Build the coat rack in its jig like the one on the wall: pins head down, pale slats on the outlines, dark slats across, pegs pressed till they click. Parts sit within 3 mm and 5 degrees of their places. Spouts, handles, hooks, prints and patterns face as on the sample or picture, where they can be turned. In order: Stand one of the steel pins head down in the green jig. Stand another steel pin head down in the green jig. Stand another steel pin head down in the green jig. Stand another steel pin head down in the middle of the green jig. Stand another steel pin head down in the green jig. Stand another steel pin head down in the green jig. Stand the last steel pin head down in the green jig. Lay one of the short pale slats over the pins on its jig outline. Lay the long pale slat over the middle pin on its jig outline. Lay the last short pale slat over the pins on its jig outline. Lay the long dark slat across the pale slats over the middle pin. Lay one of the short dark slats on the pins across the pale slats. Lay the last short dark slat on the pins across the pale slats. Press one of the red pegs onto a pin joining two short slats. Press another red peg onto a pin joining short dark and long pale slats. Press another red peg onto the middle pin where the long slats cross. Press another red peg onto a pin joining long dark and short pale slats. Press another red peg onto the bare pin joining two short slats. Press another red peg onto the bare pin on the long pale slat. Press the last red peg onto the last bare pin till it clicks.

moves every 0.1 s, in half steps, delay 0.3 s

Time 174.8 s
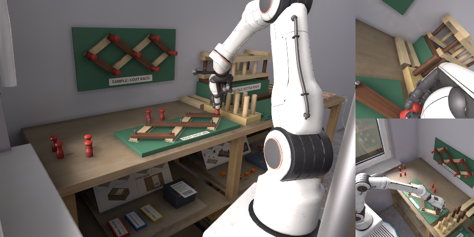C520 R549592552514599508504491600003t521554676i534576678m509580678r485561579l469560572e563487422

hold
hold
R501512498
R501516498
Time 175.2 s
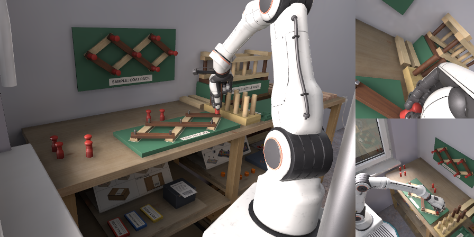C520 R549592552514599508504491600003t521554676i534576678m509580679r485561579l469560572e563487421

R502526496
R500534496
R500536496
R502532496
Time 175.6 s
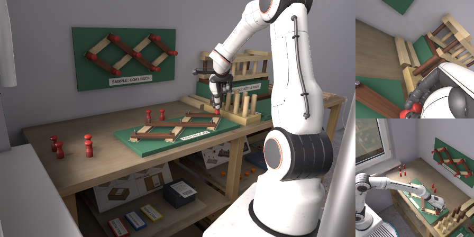C520 R549593552514599509504491599003t521554676i534576678m509580678r485561579l469560572e563487422

R502510496
R502496496
hold
R501500498
